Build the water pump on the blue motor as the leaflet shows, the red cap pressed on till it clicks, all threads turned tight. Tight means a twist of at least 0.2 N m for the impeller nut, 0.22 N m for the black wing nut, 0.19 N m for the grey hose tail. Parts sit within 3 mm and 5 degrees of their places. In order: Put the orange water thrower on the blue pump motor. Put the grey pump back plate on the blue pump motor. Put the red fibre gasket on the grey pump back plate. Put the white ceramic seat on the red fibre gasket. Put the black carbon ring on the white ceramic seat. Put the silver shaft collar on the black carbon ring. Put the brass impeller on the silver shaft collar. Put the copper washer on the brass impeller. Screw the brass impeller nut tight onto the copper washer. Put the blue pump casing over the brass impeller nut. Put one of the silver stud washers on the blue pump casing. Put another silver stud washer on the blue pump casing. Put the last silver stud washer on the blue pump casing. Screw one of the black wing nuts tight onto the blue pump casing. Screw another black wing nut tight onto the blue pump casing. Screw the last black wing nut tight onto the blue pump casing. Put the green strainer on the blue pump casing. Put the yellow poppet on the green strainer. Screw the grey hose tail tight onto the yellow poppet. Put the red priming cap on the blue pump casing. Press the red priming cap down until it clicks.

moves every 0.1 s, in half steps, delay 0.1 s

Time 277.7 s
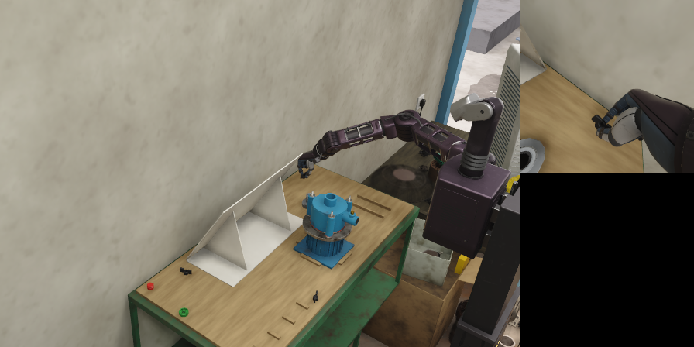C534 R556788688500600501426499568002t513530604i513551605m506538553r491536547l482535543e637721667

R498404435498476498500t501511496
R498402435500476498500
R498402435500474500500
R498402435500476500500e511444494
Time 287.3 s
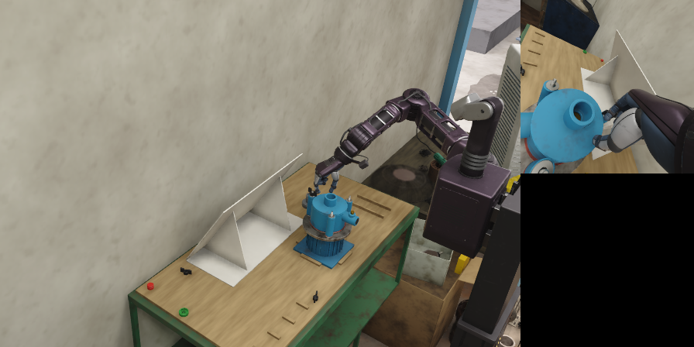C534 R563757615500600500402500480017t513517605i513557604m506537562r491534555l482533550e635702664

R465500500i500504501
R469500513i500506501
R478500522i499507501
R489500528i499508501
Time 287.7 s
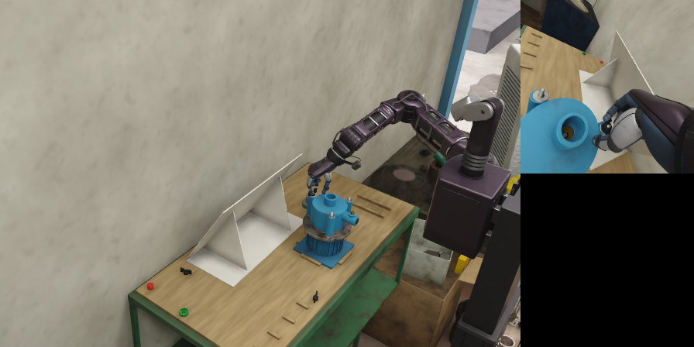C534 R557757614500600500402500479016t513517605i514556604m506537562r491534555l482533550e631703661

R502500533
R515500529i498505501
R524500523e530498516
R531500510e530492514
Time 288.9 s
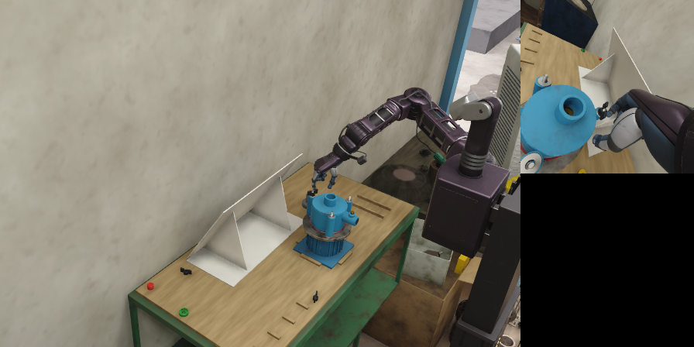C534 R561755619500600500402500480020t513519604i512566605m506537562r491534555l482533550e637701664

Ri501490499m500500497r500500498l501500498
R496500501t500492502i500502501m499500502r500500501l500500502
Rm500500502l500500502
Rm500500502
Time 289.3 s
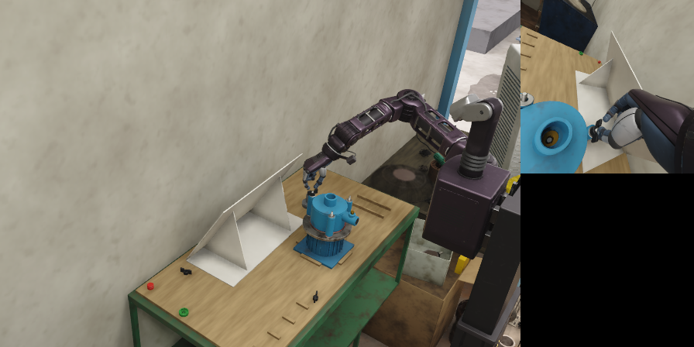C534 R554754617500600500402500479005t513529603i513555604m505537559r491534554l482533548e631702661

Rm500500502r500500501
hold
R499500496
hold
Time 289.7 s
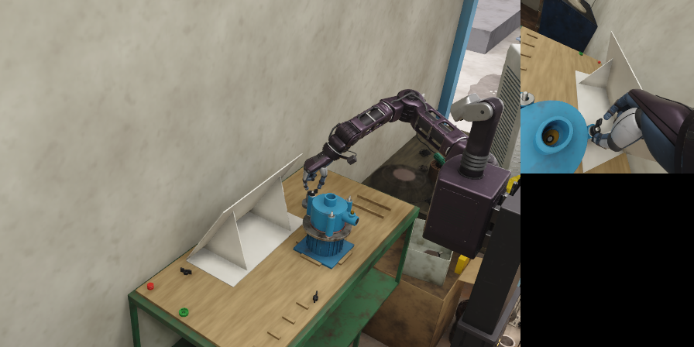C534 R554754617500600500402500479016t513519605i513560605m505537562r491534555l482533550e631702661

hold
R499498496500468500500t500501500i500499500
R499498496500436500500
R498500498500418500500
R498500500500418500500
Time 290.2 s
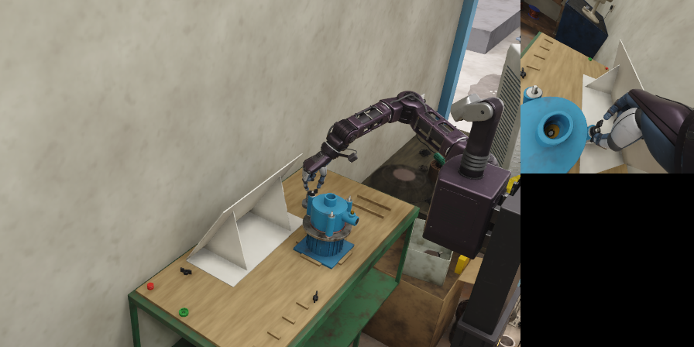C534 R554754616500600500408500460015t513520605i513559605m505537562r491534555l482533550e631704661

R499500496500414500500
R499502494500420502500
R501512494500446502500
R501522496t500506500i500495500e491514494
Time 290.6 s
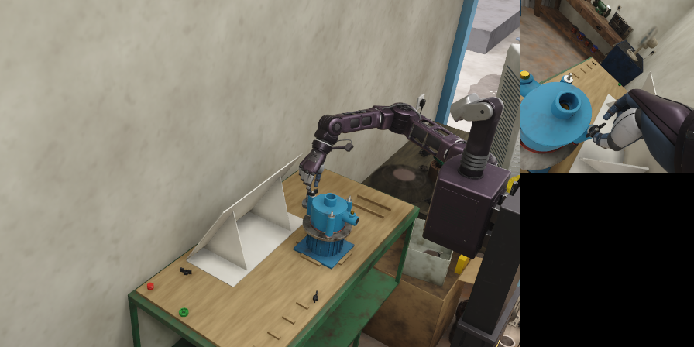C534 R553754616500600500444500417015t513520605i513559605m505537562r491534555l482533550e626714660

R502524498
R502520498t500506500i500495500
R500512498t500501500i500495500
R499506496i500495500
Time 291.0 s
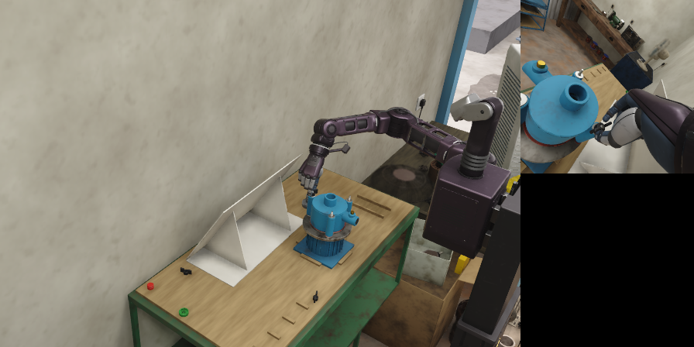C534 R554758616500600500452500412008t513525605i513554605m505537562r491534555l482533550e625717659

Ri500495500
Rt500507498i500496499
Rt501515496i501491497m500500498r500500498l500500498
Rt501516495i502490496m500500497
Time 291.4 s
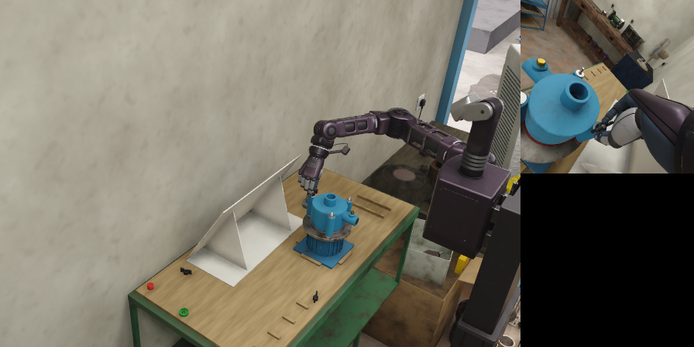C534 R554759616500600500452500412006t513524605i513550606m505537562r491534555l482533550e625717659

Ri502489496r500500498l501500498
Rm500500497r500500498l501501498
Rr500500498
R499498496500514500500t501518494i502485494m500500497r500500498l500500498
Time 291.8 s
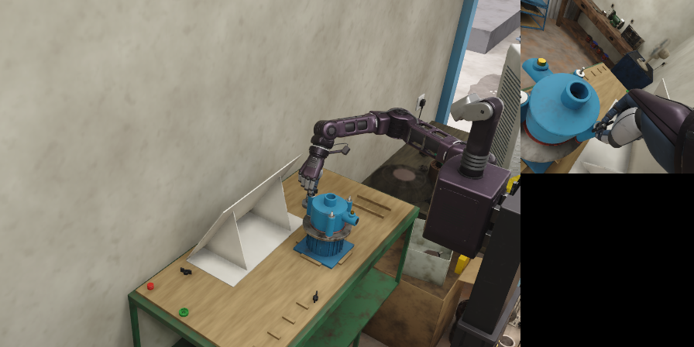C534 R554759617500600500452500412004t513526605i513550605m505537559r491534553l482533547e625717659

R499498496500538500500t502521493i503483493r500500498l500500498
R500498498500558500500t503524491i504481492m500500497r500500498
R500498498500564500500t504526489i504479490r500500498l500500498
R498498500500566500500t506523491i504481492m500500498r500501498e517450505
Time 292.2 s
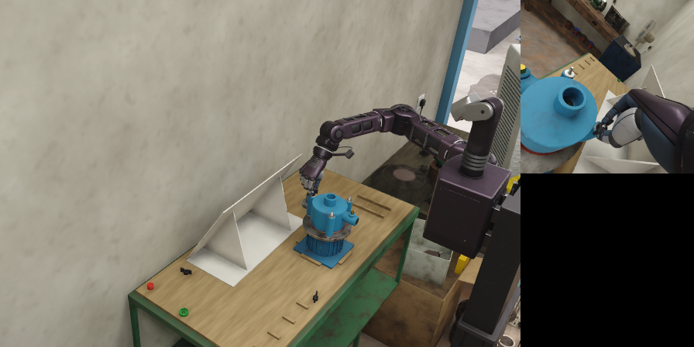C534 R554759616500600500431500428004t510527604i513549605m505537556r492534550l482534545e628715661

R498498500500568500500t507526489i504479490m500500498r500501498l500501498
R498498500500568500500t508523491i504481492r500501498
R500498500500566500500t508526490i504479490m500501498
R500498500500568500500t510528488i505477488m500501499r500501499l500501500
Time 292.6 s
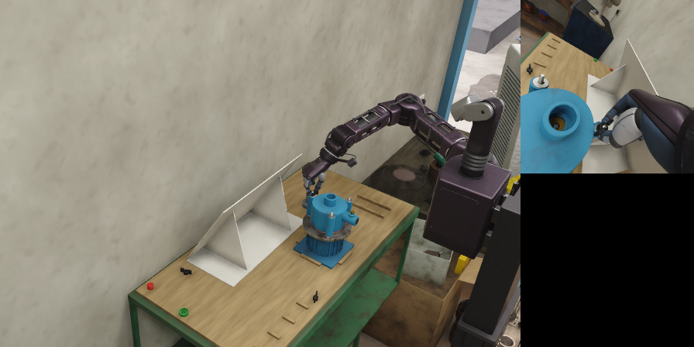C534 R554759616500600500406500466003t509527604i513549605m506537553r492535548l482535543e630705661

R500498500500568500500
R500498500500568500500t510528488i504475488
R500498500502568500500t511528488
R502498500502568500500
